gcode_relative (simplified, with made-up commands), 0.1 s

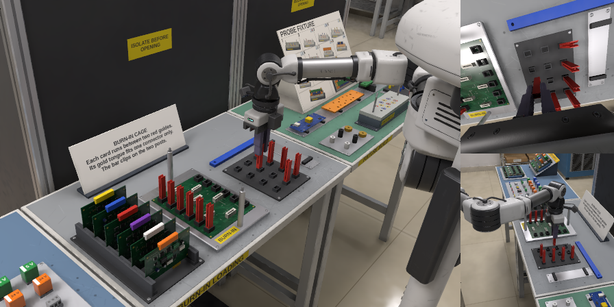R 711 2 101, 0 0 -100, 27 -96 0, 14. Base. Camera -121 686 737, 70 -49 -52, -55 -83 5

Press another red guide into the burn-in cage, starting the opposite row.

G91 G1 X8.9 Y22.0 Z1.5 A0.0 B0.0 C0.0 S0.0
